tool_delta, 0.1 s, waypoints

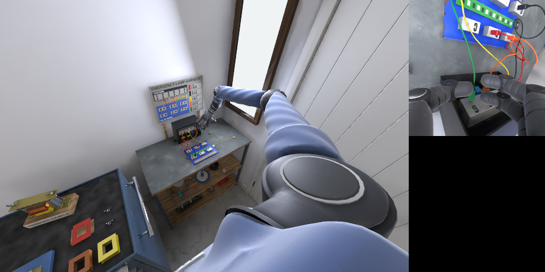R -43 732 908, -53 82 -22, -61 -55 -58, 11, tips 0 -17 158, 15 16 160, -15 17 160. Base. Head -41 41. Camera 1642, 0 67 75, 100 0 0

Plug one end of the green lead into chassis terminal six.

R495499500500500500501t500499501i500501501m500500500 B500500500 E504500
